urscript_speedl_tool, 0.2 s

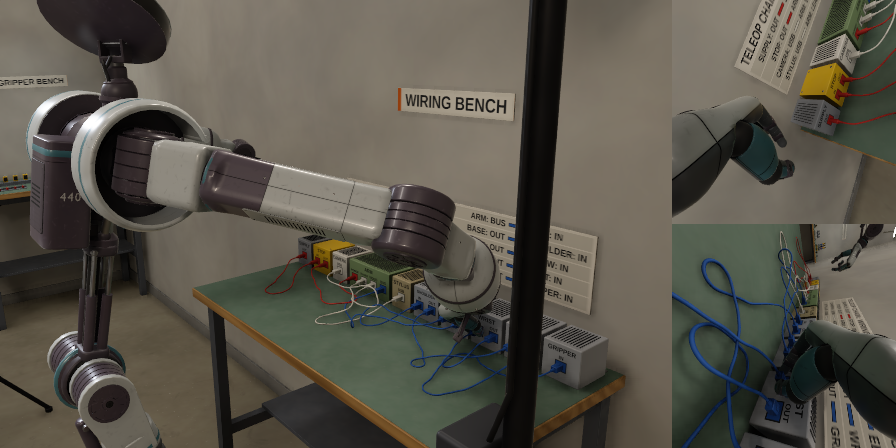R 337 688 1446, 56 71 43, -59 -1 80, 3, tips 21 41 153, 24 75 155, 9 56 78. L -217 537 2162, -2 92 38, -100 0 -5, 14, tips 21 -34 153, 23 -83 155, 9 -54 93. Base. Camera 739, 0 27 96, 100 2 0

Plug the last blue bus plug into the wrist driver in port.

speedl(in_tool([0.000, 0.000, 0.000, 0.00, 0.00, 0.00]), a=5) # right
rq_move(248) # right
set_thumb([-0.001, -0.006, -0.001]) # right
set_index([0.000, 0.000, 0.000]) # right
set_middle([0.000, 0.000, 0.000]) # right
speedl(in_tool([0.000, 0.000, 0.000, 0.00, 0.00, 0.00]), a=5) # left
rq_move(225) # left
set_thumb([0.000, 0.000, 0.000]) # left
set_index([0.000, 0.000, 0.000]) # left
set_middle([0.000, 0.000, 0.000]) # left
set_base([0.000, 0.000, 0.00])
